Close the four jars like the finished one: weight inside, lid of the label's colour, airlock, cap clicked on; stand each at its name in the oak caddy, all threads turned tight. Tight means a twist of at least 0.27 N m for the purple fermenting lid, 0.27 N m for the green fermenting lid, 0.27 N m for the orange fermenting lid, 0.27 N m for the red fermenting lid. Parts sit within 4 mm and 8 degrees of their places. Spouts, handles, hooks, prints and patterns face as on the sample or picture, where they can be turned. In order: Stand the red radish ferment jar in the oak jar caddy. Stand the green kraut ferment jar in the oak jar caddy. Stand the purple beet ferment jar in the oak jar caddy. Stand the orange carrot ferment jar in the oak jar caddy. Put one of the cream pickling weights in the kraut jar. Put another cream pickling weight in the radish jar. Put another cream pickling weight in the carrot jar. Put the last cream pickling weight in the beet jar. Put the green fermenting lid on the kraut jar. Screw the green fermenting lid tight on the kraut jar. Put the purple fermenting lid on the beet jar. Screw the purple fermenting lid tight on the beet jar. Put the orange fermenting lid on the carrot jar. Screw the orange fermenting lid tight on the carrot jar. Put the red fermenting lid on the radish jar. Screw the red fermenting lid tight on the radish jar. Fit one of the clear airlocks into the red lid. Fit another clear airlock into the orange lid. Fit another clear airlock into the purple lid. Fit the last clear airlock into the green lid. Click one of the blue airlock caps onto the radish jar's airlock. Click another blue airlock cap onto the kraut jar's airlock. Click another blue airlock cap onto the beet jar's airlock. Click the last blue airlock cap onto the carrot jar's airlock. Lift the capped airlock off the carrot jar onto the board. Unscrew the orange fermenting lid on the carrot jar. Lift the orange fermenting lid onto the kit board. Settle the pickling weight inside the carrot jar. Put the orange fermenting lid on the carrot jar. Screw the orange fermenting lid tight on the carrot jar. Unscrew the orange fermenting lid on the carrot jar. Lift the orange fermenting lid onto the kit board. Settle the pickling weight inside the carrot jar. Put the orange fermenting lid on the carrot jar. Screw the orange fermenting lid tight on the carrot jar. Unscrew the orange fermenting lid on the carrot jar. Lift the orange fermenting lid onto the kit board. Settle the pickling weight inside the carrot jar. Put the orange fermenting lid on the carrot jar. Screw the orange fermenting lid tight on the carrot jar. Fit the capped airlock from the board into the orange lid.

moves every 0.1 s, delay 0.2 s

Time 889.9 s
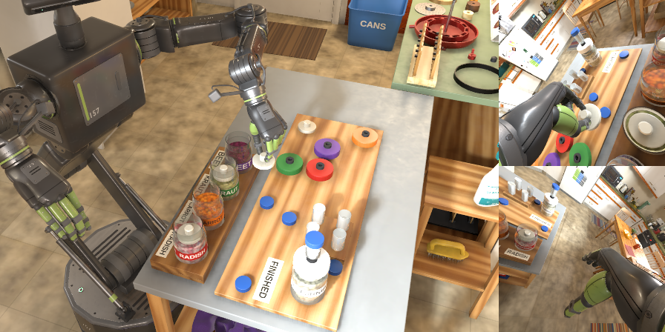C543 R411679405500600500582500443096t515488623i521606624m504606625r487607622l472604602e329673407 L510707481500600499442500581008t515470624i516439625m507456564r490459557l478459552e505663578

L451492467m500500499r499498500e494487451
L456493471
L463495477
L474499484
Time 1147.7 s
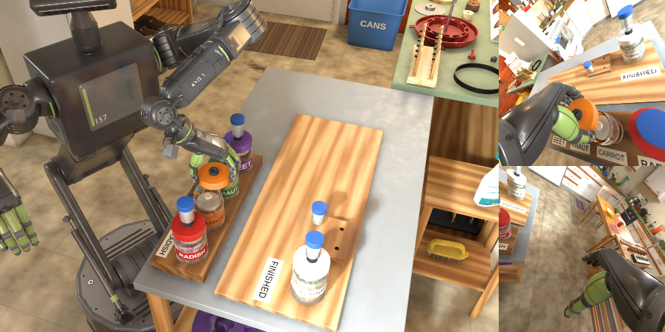C543 R391679400500600500565500424096t515488623i521606624m504606625r487607622l472604602e313674422 L480704456501600500401501483071t515495625i521411626m504407625r488410622l472412609e500630509

L498507500t501475498i499512500m500511499
L499503501t501479499i499510501m500509500r500503500
Lt501483499i499508500m500507500r500502500
Lt500484499
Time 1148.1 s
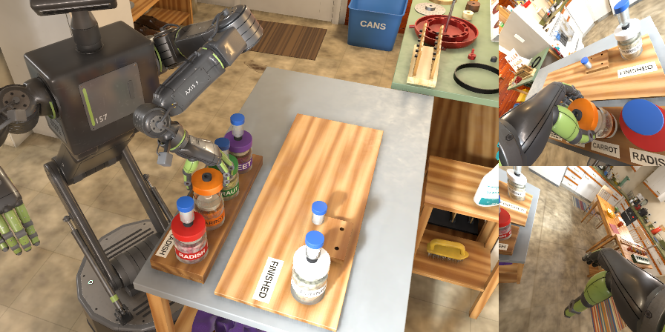C543 R391679400500600500565500424096t515488623i521606624m504606625r487607622l472604602e313674422 L478707455500600500402500481071t515495625i521411625m504407625r488410622l472412609e497632505

Lt500480499i500510500m501509500
Lt500481499i500509500
L500504501t500484500i500508501m501508500
L499511499t500485500i499507501
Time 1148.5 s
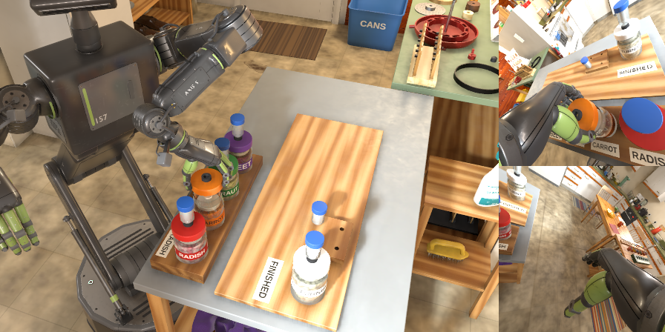C543 R391679400500600500565500424096t515488623i521606624m504606625r487607622l472604602e313674422 L477707455500600500402500481071t515495624i521411625m504407625r487410622l472412609e497632505

L498514498t500486500i499506500m500507499
L499514500t500480499i499509500m500508499
L500512501t501472497i499513499m500510499r501503500
L500511502t501473498i499512500
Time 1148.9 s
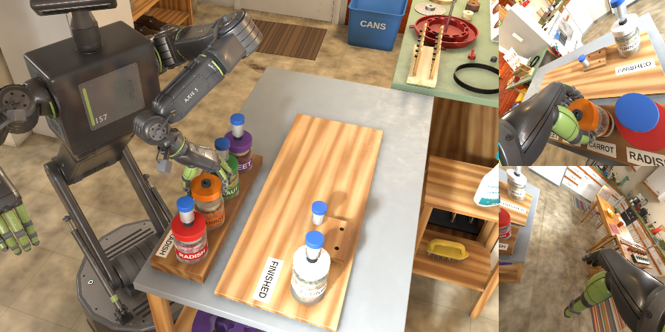C543 R391679400500600500565500424096t515488623i521606624m504606625r487607622l472604602e313674422 L477712454500600500402500481072t515496624i521411626m504408625r487410622l472412609e497634503

L500508502t500476498
Lt500480499i499509500m501508500
Lt499483499i499508500m501507500r500502500
Lt499485500i499507500m501508500
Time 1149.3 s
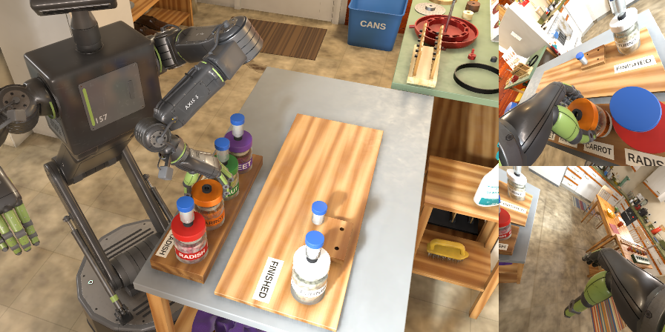C543 R391679400500600500565500424096t515488623i521606624m504606625r487607622l472604602e313674422 L477716454500600500402500481071t516495624i521411626m504408625r488410622l472412609e497637501

Lt499486500
L499501502500505500500t499487500m500507500
L498501502500515500500t499485500m500508500
L497501502500528500500t499483500
L496501502500540500500i500508501e512493519
L495502503501547500500i500508500r501502500e517493525
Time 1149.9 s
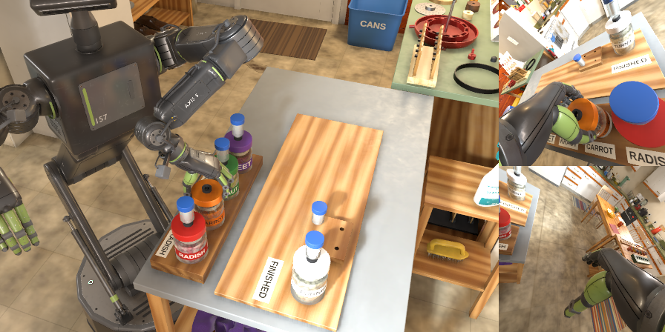C543 R391679400500600500565500424096t515488623i521606624m504606625r487607622l472604602e313674422 L477716454500600500400500491072t516496624i520411625m504407625r487410621l472412609e498636502

L495502504501549500500t499481499i500509500e523497531
L496502505500549501500t500477498i500511500m501510499r501503500e526502536
L497501506500550500500e528505541
L497501507500551500500t500478499e527509543
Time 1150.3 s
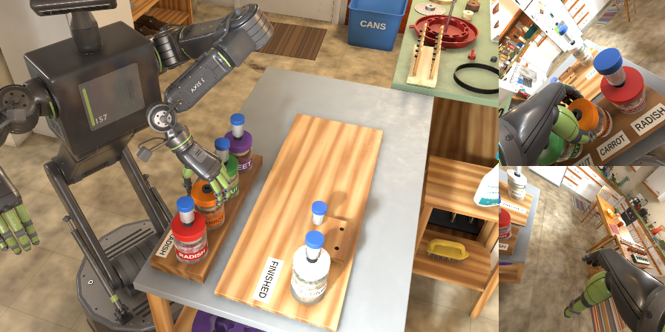C543 R391679400500600500565500424096t515488623i521606624m504606625r487607622l472604602e313674422 L475716455501600501414500552071t515495624i521411625m504407625r488410621l472412609e505634513

L498502507500550500500t500481499i499509500m500509500e523510543
L499502507500547500500t499484499i499507500m500507500r500502500e517508538
L500502506501540500500t499486500e508499527
L500502506501535501500t499487500i500506500e501494517
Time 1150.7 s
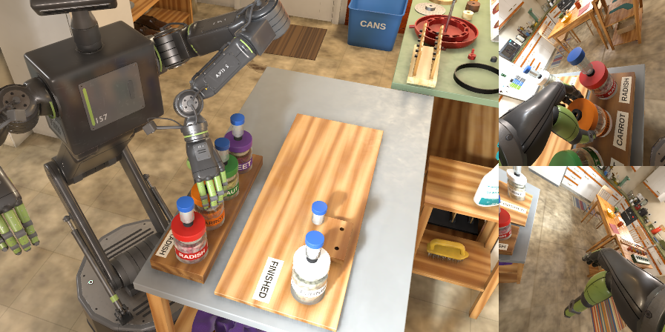C543 R391679400500600500565500424096t515488623i521606624m504606625r487607622l472604602e313674422 L474716457501600500479500598071t515495624i521411625m504407625r488410621l472412609e517637534

L501502506500532501500t499488500m501507500e501497512
L502501505500530501500t500488500e509514511
L502501504500528500500i500505500e516533509
L502501504500528500500e518545507
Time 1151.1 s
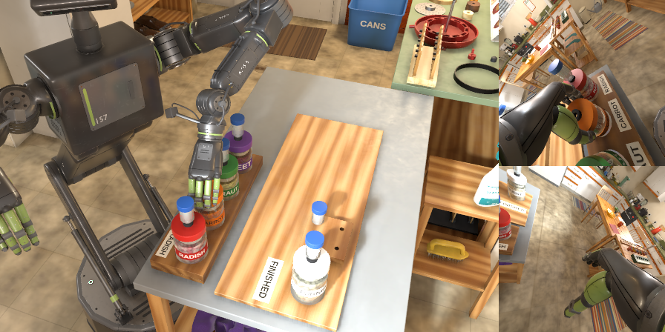C543 R391679400500600500565500424096t515488623i521606624m504606625r487607622l472604602e313674422 L474717458501600500524500597072t514496624i521411625m504407625r487410621l472412609e517635539

L502501504500532500500t500488500e516553501
L503501504501537500500e512553495
L504501504501542501500t500489500i499504501m500505500e504539484
L504501504501546501500e498524475
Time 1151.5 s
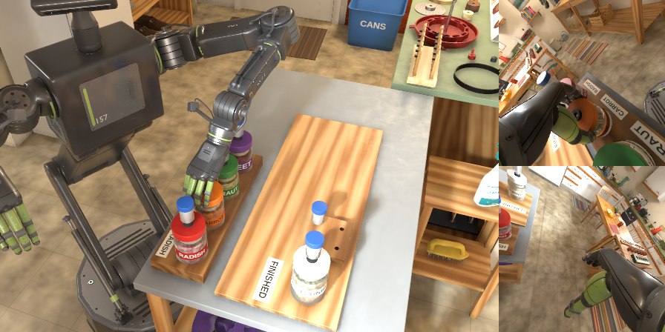C543 R391679400500600500565500424096t515488623i521606624m504606625r487607622l472604602e313674422 L475717459501600499563500578072t515496624i521411625m504408625r487410621l472412609e524652542

L505501503500549500500t499490500r501501500e494518468
L505501502500550500500t499486500i500506500m501506500e490511463
L505501501500551500500t499481500i500509500m501508500r501502500
L505501500500550500500
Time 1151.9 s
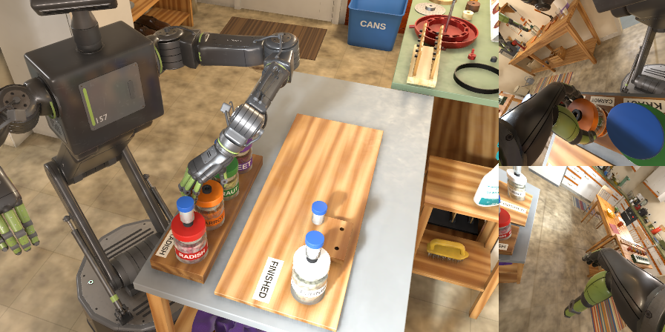C543 R391679400500600500565500424096t515488623i521606624m504606625r487607622l472604602e313674422 L476717460501600499597500524072t516496624i520411626m504408625r487410621l472412609e524665533

L504501500501545500500i499508500e481497461
L503500500501536499500t498482499e483494469
L502500500500524499500
L501500501500512500500
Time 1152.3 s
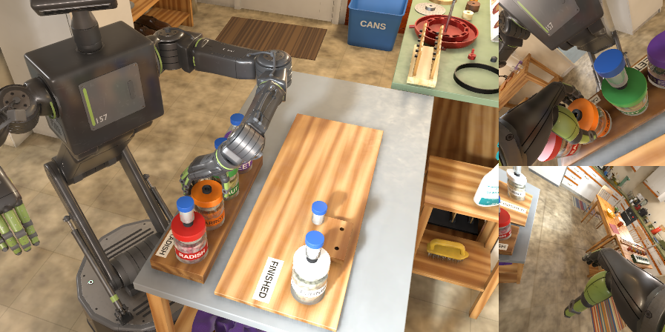C543 R391679400500600500565500424096t515488623i521606624m504606625r487607622l472604602e313674422 L478717459499600499587500450071t516496625i521411626m504408625r488410621l472412609e516666514

hold
L500500501
Lt498483500i500507501m501507500
Lt499491500i500504500m500504500r500501500
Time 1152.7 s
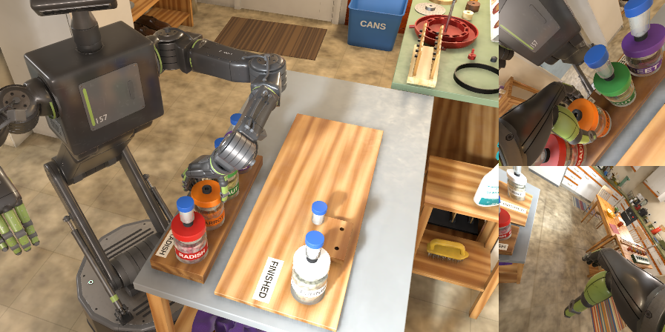C543 R391679400500600500565500424096t515488623i521606624m504606625r487607622l472604602e313674422 L479717459499600500578500437071t516496624i521411625m504408625r488410621l472412609e515666511

Lt500499500i500501500m500501500r500501500
Lt500502500i500498500m500498500r500498500l500499500
Lt500504500i500496500m500496500r500496500l501499500
Lt499506500i500493500m500494500r500492500l500493498
Lm500496500l500491497
Lm500499500
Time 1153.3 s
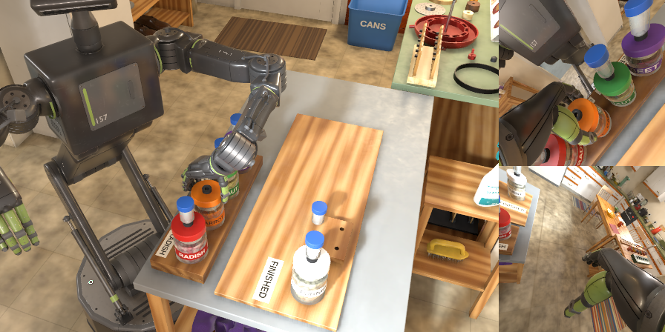C543 R391679400500600500565500424096t515488623i521606624m504606625r487607622l472604602e313674422 L479717459500600500578500437079t516500624i521408626m504405625r488407621l472411609e515666511

Lm500501500
hold
Lt500499500
L500498501
L500495502
L500490502500498500500
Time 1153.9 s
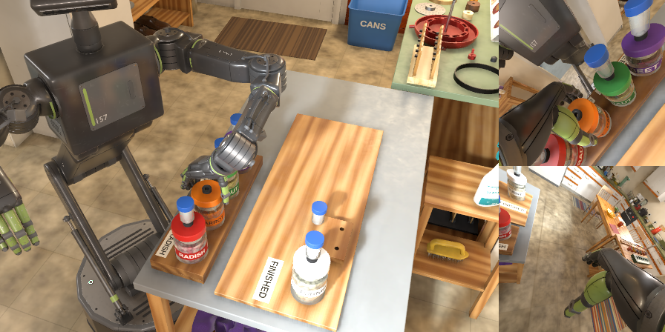C543 R391679400500600500565500424096t515488623i521606624m504606625r487607622l472604602e313674422 L479717459500600500578500437085t515503624i521403626m504403625r488402621l472404607e515666511

L500484502500493500500e502490505
L499483500500484500500e504488508
L496488496500472500500
L494494495500471500500
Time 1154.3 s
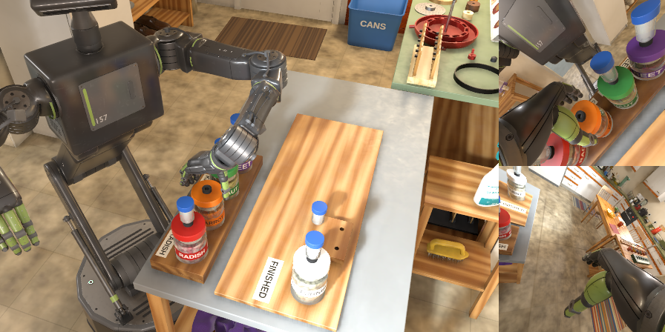C543 R391679400500600500565500424096t515488623i521606624m504606625r487607622l472604602e313674422 L479712459500600500582500443085t515503624i521403626m504403625r488402621l472404607e515664512

L496497498500484500500
hold
hold
hold
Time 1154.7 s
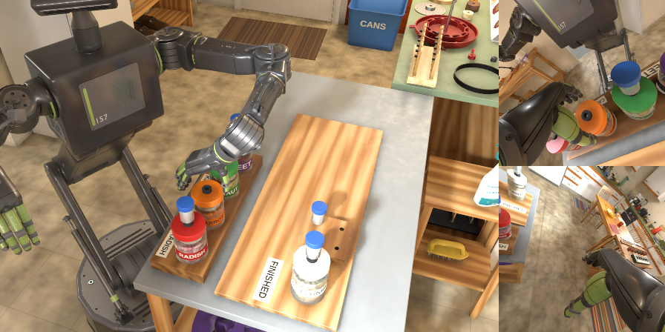C543 R391679400500600500565500424096t515488623i521606624m504606625r487607622l472604602e313674422 L477710457500600500596500471085t515503624i521403626m504403625r488402621l472404607e518662517

L501500501500490501500t500489500i500510500m500511500r500512500l500509503
L501501501500478502500t500487500i500511500m500512500r500513500l500511503e509500519
L501501502500465501500t500488500i500510500m500512500r500512500l500506502
L500500503500456500500t500496500i500504500m500505500l500500499e513492537
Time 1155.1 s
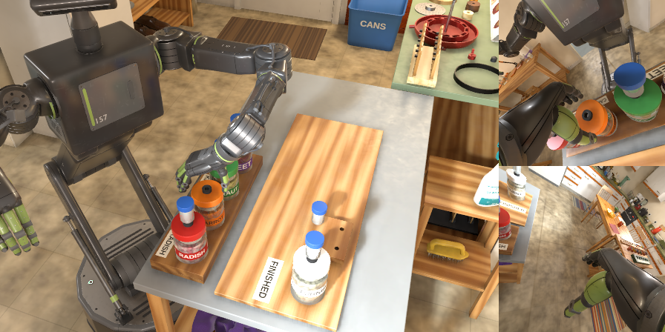C543 R391679400500600500565500424096t515488623i521606624m504606625r487607622l472604602e313674422 L477711457499600500598501481073t515497624i521409626m504409625r488409621l473410609e518662519

L500499503499452500500t500498500i500504500m500503500l499498499
L500499502499452500500t500491500i500504500m500502500l499499499
L499499501499454500500t500499500i500502500m500501500l499497498e503478531
L499499501499458500500l499498499e497467522
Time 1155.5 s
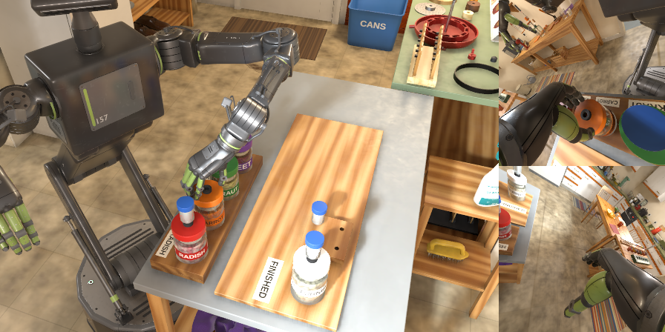C543 R391678400500600500565500424096t515488623i521606624m504606625r487607622l472604602e313674422 L477711457500600500586501551055t515488624i521417626m504417625r488417621l473418611e524658537

L499498501499462501500l499497498
L500499501499466501500e490467508
L500499501500468501500l499496498
L499499502500468500500e493484497
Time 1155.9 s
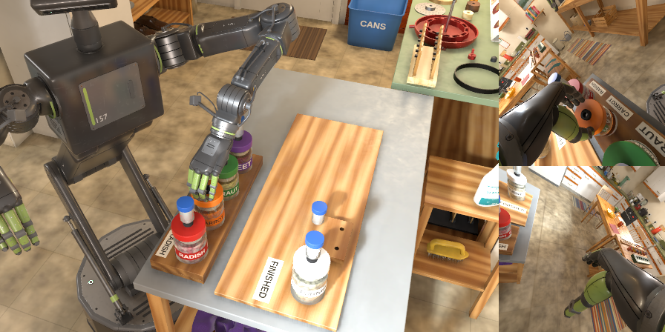C543 R391679400500600500565500424096t515488623i521606624m504606625r487607622l472604602e313673422 L477711457500600498550502587055t515488624i521418626m504418625r488417621l473419611e523648544

L499499502500467500500e501505493
L500499500499465500500e506519488
L501499500499461500500e502516478
L501499500499455500500
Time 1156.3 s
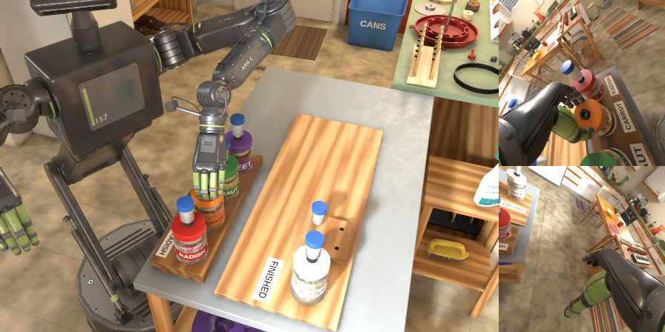C543 R391679400500600500565500424096t515488623i521606624m504606625r487607622l472604602e313674422 L476711458500600499504501600056t515489624i521418626m504418625r488417621l473419611e521641543

L500498500499457500500
L499498500500466500500
L500502501500478500500
L500507502500490500500e494499487
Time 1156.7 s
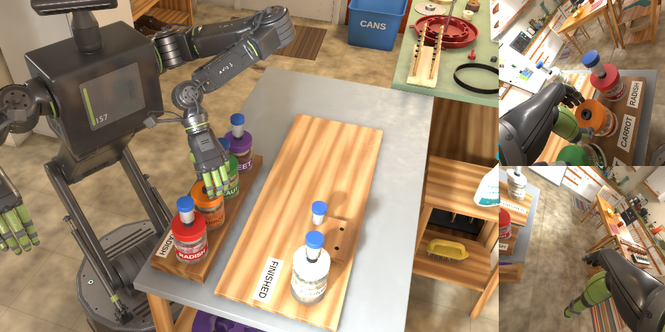C543 R391679400500600500565500424096t515488623i521606624m504606625r487607622l472604602e313674422 L477711457501600498447502585056t515489624i521418626m504418625r488417621l473418611e519644531

L501512502e498502493
L500513502
L500516502501511500500i500499500
L501516502502528501500
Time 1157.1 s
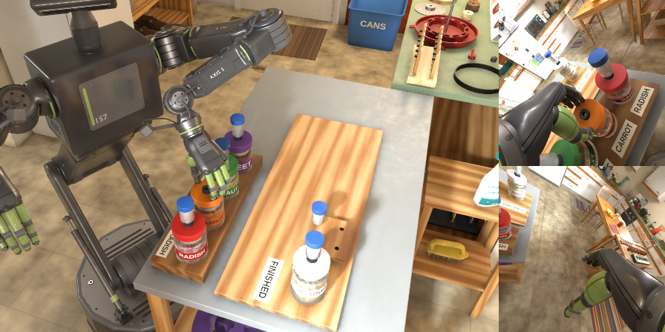C543 R391678400500600500565500424096t515488623i521606624m504606625r487607622l472604602e313674422 L477712457502600497435503576056t515489624i521419625m504419625r488417621l473418611e516643525

L502517502503541501500e516515534
L502518503503546500500t503499501i501498500m500499501e514512535
L501518503503544500500
L501519503503540500500t502498501m500498501
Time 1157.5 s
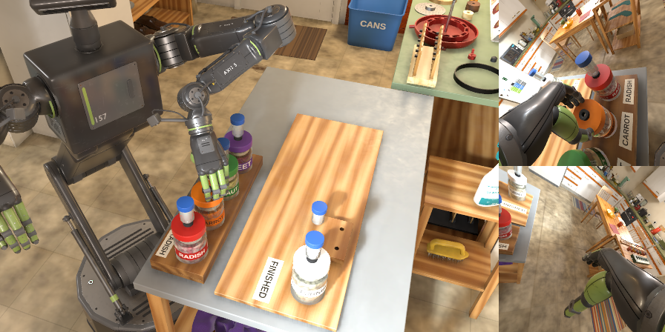C543 R391678401500600500565500424096t515488623i521606624m504606625r487607622l472604602e313674422 L476713457501600497481503598056t514490624i520419625m504419625r488417621l473418611e521645538

L501519503502536500500
L502520502502534501500i501497501
L502520502503532501500t503497501m500497502e506524498
L502520502503532500500i502496502e508539493
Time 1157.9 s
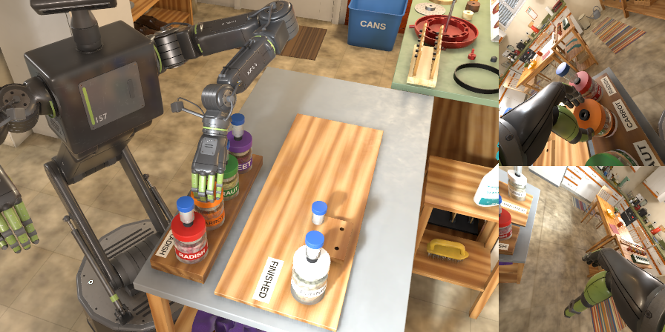C543 R391678401500600500565500424096t515488623i521606624m504606625r487607622l472604602e313674422 L476713457501600496529503596056t514490624i520419625m504419625r488417621l473418611e523647543

L501520501502536500500e508550489
L501521502502540500500t502496500m500496501e504546483
L501521502503544499500i502495501m500495501
L501521501503546499500t501496500i502495500
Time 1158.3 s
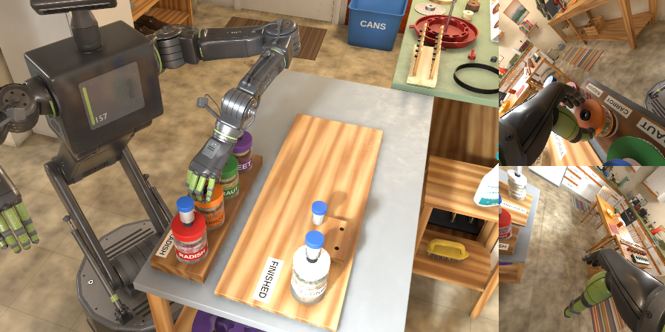C543 R391678401500600500565500424096t515488623i521606624m504606625r487607622l472604602e313674422 L477713457499600496570504571056t516490625i521420626m504419625r488417621l473418611e525659543

L500521501502547498500
L499521501502547498500t499496500i501495500e487513458
L501500499500494500500m500496501l499496498
Lt495496500l499496498
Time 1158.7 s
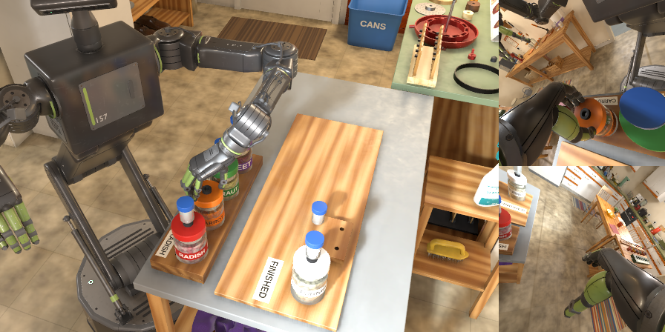C543 R391678400500600500565500424096t515488623i521606624m504606625r487607622l472604602e313674422 L477713457497600498599503514056t519489625i521418625m504418625r488417621l473418611e524668530

Lt497496500i500499500
Lt499500500i499503500m500502500
Ll500499499
Lt499501500i499503500l499497498
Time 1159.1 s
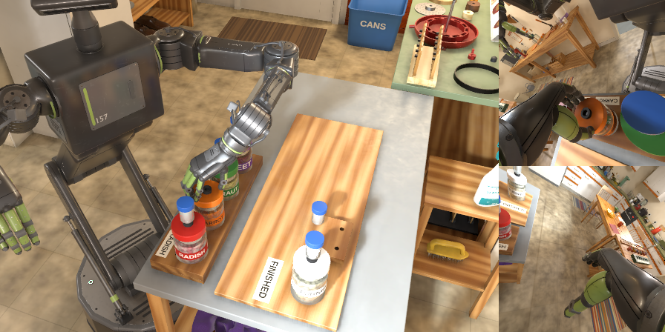C543 R391678400500600500565500424096t515488623i521606624m504606625r487607622l472604602e313674422 L477713456497600498596503527058t515487625i522415626m504415626r488417621l473418611e524668532

L500497502m500502500l499497498
L501493502500499500500m500502500l499496498
L500492502501492500500l499496498
L498494502502483500500l499496498
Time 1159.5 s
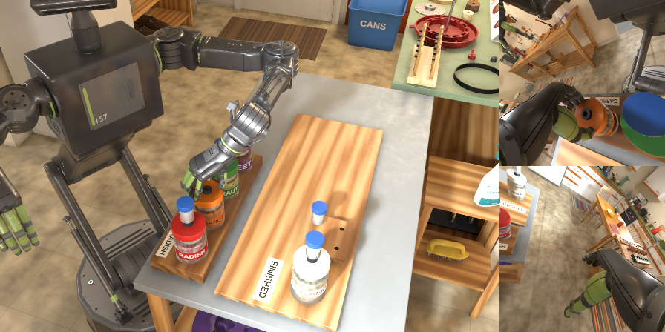C543 R391679400500600500565500424096t515488623i521606624m504606625r487607622l472604602e313673422 L477712456498600498596503528056t514488625i521418626m504417626r488417621l473419611e524667532

L498496502501471500500t501500500l499496498e504486521
L499498502500461499500l499496498
L499498502500458500500l499496498
L499499502499459501500l499496498
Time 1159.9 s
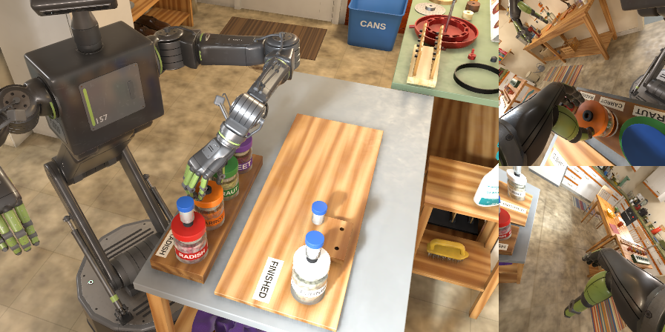C543 R391679400500600500565500424096t515488623i521606624m504606625r487607622l472604602e313674422 L477710457499600500583501556056t515488625i521418626m504418626r488417621l473419611e525664536

L500499501500461500500l499497498
L500499501500463500500l499497498
L499499501500462500500l499497498e499498495
L499499501500458500500l499496498e500509485
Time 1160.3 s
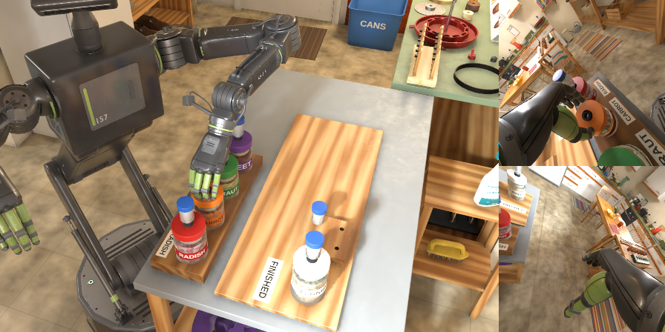C543 R391678400500600500565500424096t515488623i521606624m504606625r487607622l472604602e313674422 L477710457500600499537501593056t515488625i521418626m504418626r488417621l473419611e525656544

L500499500499455500500l499496498
L501499500499455500500l499496498
L500499500500458500500l499496498
L500499500500466500500l499497498
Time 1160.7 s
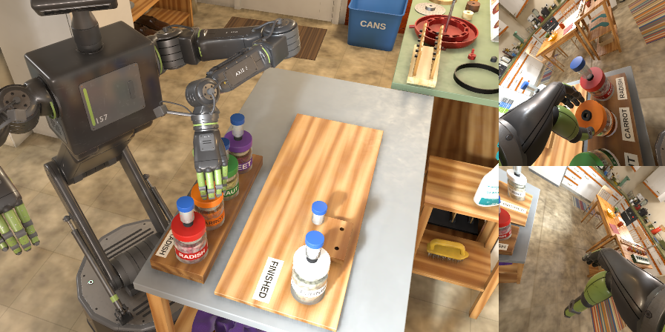C543 R391679400500600500565500424096t515488623i521606624m504606625r487607622l472604602e313674422 L476710457500600499477501597056t515488625i521418626m504418626r488417621l473418611e524656539

L500500501500476500500l499497498
L501505502500488500500l499497498e494497487
L501510502500496500500l499496498
L500513502l499496498
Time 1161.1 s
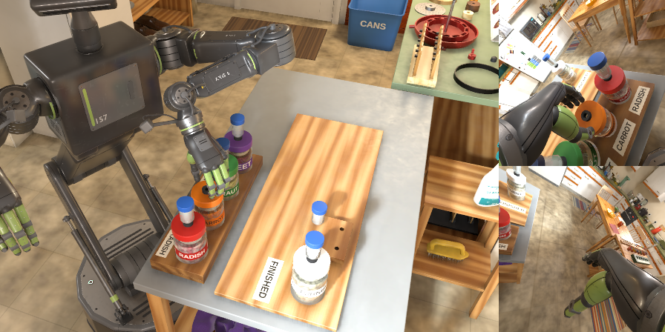C543 R391679400500600500565500424096t515488623i521606624m504606625r487607622l472604602e313674422 L476711457500600499437501577056t515488625i521418626m504418626r488417621l473419611e520653525

L500512501500506500500l499496498
L500512502502523500500m500499500l499496498
L500512503502538500500l499497498
L501513503501545500500t496499500m501498501l499497498e513512539
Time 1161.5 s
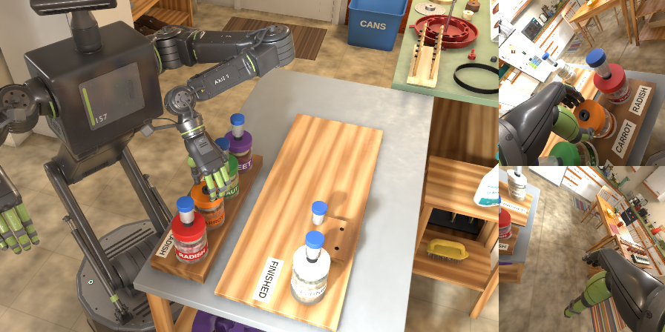C543 R391678400500600500565500424096t515488623i521606624m504606625r487607622l472604602e313674422 L476713456501600498447502585056t518490624i521418626m503419624r488417621l473418611e521655528

L502514503501546500500t492499500l499497498e509510533
L502514503501544500500t489499500i501500500m502497502l499496498e507510526
L502515503501541500500t487499500l499496498e504509516
L502515502501540500500t485499500m503496503l499496498e503513507
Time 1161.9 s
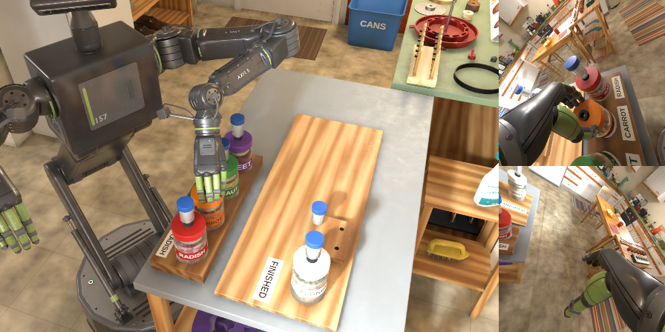C543 R391678401500600500565500424096t515488623i521606624m504606625r487607622l472604602e313674422 L476713457500600498500502600056t525489624i520417626m502419624r488417621l473419611e524656539

L502515502501539500500t483499500l499496498
L502516502501540500500t481498500l499497498e503529494
L502516501501544500500t480498500m504494504l499497498e501534485
L502516501501548500500t478497499m504493503l499497498e497530475
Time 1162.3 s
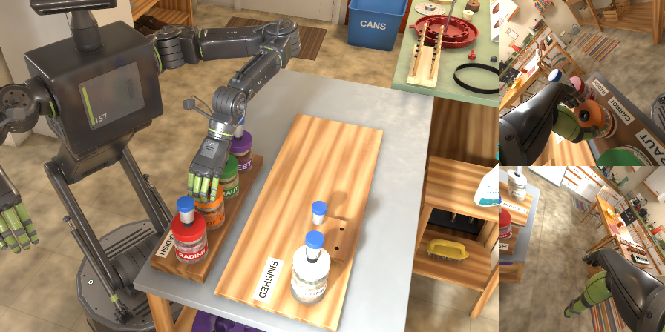C543 R391678401500600500565500424096t515488623i521606624m504606625r487607622l472604602e313674422 L476713457499600498551502586056t525490624i521418625m503420624r488417621l473418611e526659544

L502517501501549501500t477496498l499496498e494523469
L500517503502549501500t483497498m504492503l499496498e491518464
L500516502501549500500t485496498l499496498e487516458
L500516503502550499500t491497499m503491504l499496498e484513457
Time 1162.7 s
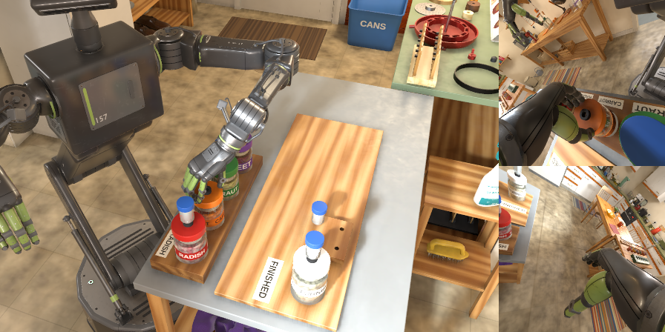C543 R391678400500600500565500424096t515488623i521606624m504606625r487607622l472604602e313674422 L477713456498600498593503538056t512490624i521417626m504420624r488417621l473419611e525668535

L500516504502550499500t498498500l499497498e481505456
L501516506503542498500t501499500m503489504l499497498e482499464
L502516507503524497500t506500501i501504500m503488505l499497498e489500479
Lt510502501i501506499m503487505l499496498
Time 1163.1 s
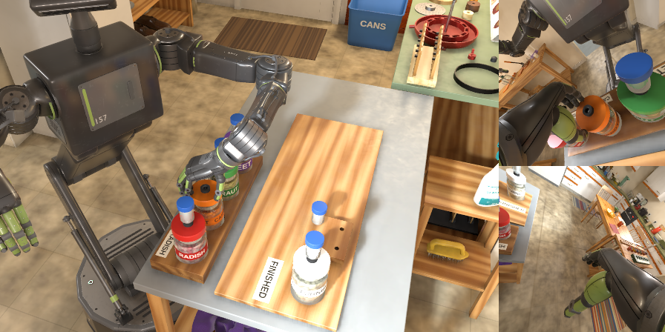C543 R391679399500600500565500424096t515488623i521606624m504606625r487607622l472604602e313674422 L476713455495600498596504471054t501487623i521414625m504421623r488417621l473419611e519671519

Lt512501501m503487505l499496498
Lt514500501i500505499m503488505l499496498
Lt512498501i500504500m501493504r500502500l499494498
Lt509489501i500505501m498507498r500505500l499501498
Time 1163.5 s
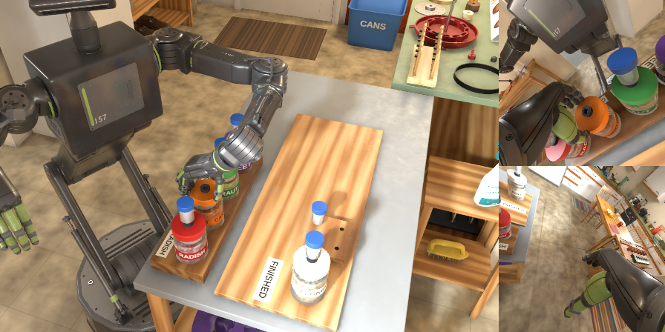C543 R391679400500600500565500424096t515488623i521606624m504606625r487607622l472604602e314674421 L476714456495600500591505460063t506492623i521416624m506412626r488417621l473418611e516670514

Lm497510497
L503513503500499497500
L502513503500498498500
L502513502500497498500i501505501
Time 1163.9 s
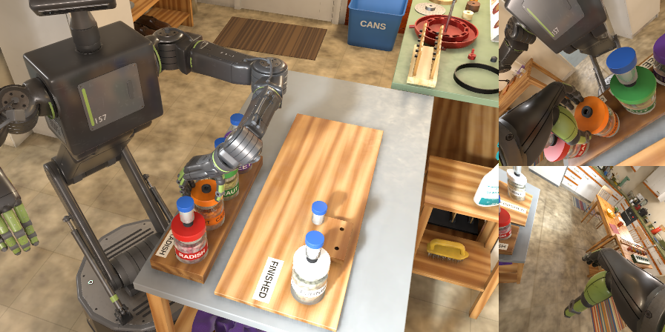C543 R391679400500600500565500424096t515488623i521606624m504606625r487607622l472604602e313674422 L476714456496600501591504459062t507492623i520416624m505414626r488421621l472420610e516670513

L502513501500497498500
L502512501500497498500
L502512501500497498500
L502512501500496498500
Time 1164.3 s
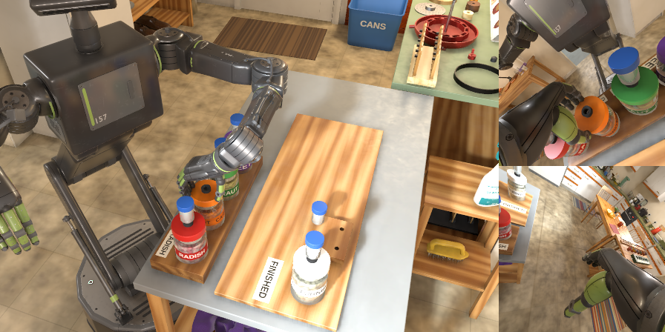C543 R391679400500600500565500424096t515488623i521606624m504606625r487607622l472604602e313674422 L476714455496600501593504462062t507492624i521416624m504415625r488422621l472419609e516670514

L501512500500496498500
L501512500500496498500
L501511500
L501511499499496498500
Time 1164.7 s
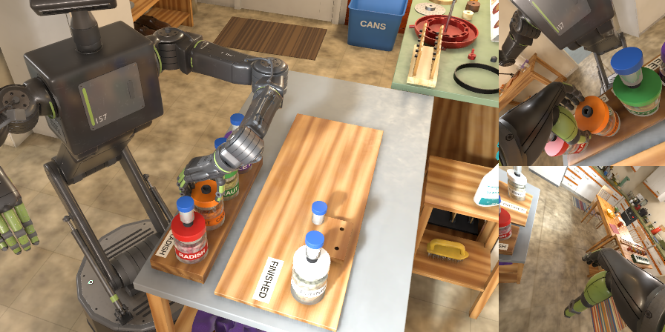C543 R391679400500600500565500424096t515488623i521606624m504606625r487607622l472604602e313674422 L476714455496600501594504466061t507492624i522416624m504416625r488422621l472419609e516670514

hold
L500511500499497498500
hold
hold
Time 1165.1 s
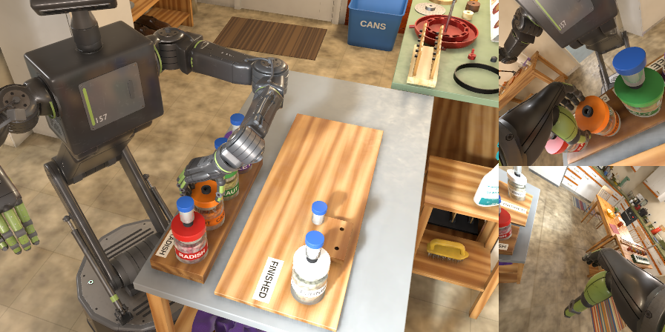C543 R391678400500600500565500424096t515488623i521606624m504606625r487607622l472604602e313674422 L476714455496600501595504468060t507491624i524416624m504416625r488422621l472419609e516670514

L501510500
L501508500499499497500
L501507501
L501506501499500498500
L501505501
L501504501499500499500
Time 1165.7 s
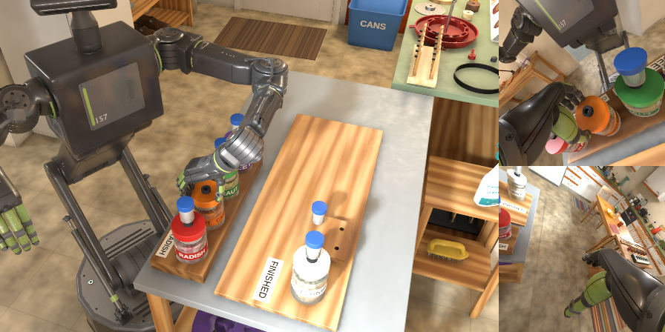C543 R391679400500600500565500424096t515488623i521606624m504606625r487607622l472604602e313674422 L476714454497600501595503468060t507491624i524416624m504416625r488422621l472419609e516670513

L501502501t507491500
L501501501499500499500
L500500502
L500499502499500499500t505493500
